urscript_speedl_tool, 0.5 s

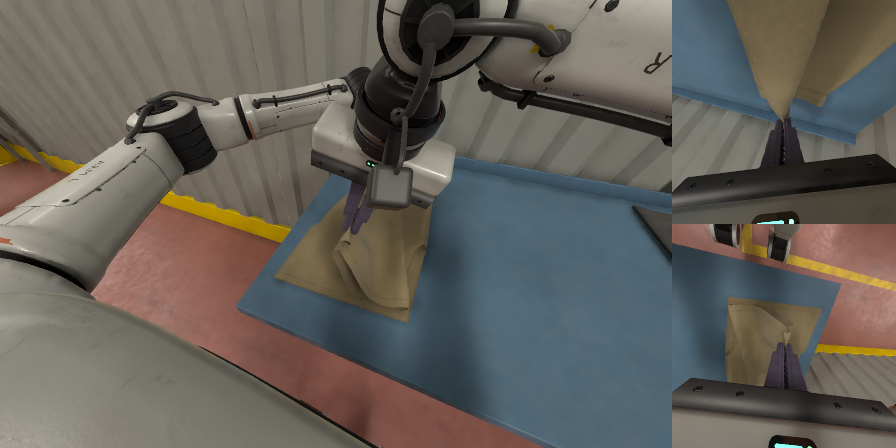R 26 249 245, -13 95 28, -93 -21 31, 3. L 175 298 573, 50 68 54, -87 41 29, 3. Base. Head 24 46. Camera 1250, 0 72 70, 100 0 0

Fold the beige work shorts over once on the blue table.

speedl(in_tool([0.031, 0.080, 0.134, 0.00, -0.02, 0.00]), a=5) # right
rq_move(254) # right
speedl(in_tool([0.025, 0.091, 0.028, 0.06, 0.00, -0.05]), a=5) # left
rq_move(253) # left
set_base([0.000, 0.000, 0.000])
set_head([0.00, 0.00])
